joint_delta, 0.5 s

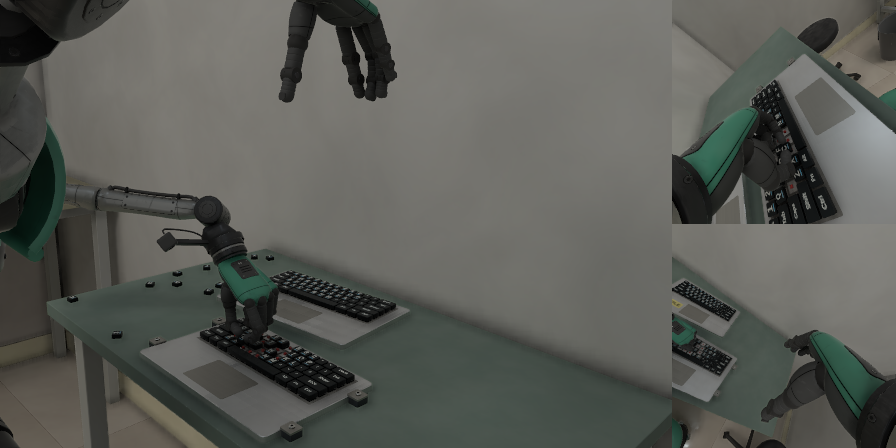R joints 10 123 29 115 113 -72 39, 419 -265 454, 0 0 -100, 100 0 0, 96, tips 15 -12 123, 21 106 124, 4 106 125, -13 107 122, -28 104 102. L joints 66 30 -75 82 92 -57 -48, 489 -1 28, 0 -2 -100, -2 100 -2, 4, tips 18 -32 107, 18 -59 109, 6 -44 69, -10 -41 61, -22 -40 56. Torso joints 268. Base. Camera -89 -810 500, 67 69 -26, 72 -69 2

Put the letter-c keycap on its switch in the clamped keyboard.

L497487502476512489480497t500499499i500503499m500500500r500500500l500500500 B500500500
